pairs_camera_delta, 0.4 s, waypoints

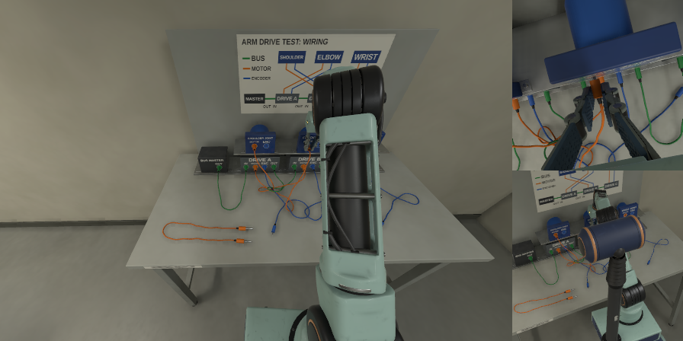R 242 -110 822, -1 50 86, 100 -2 2, 14. Base. Camera 663, 0 -74 -67

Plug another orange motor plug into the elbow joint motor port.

position x=-1 y=-8 z=+9 rotation rx=+0.9 ry=+0.7 rz=-0.1 grip=-14 | base forward=+0 left=+0 turn_left=+0.0
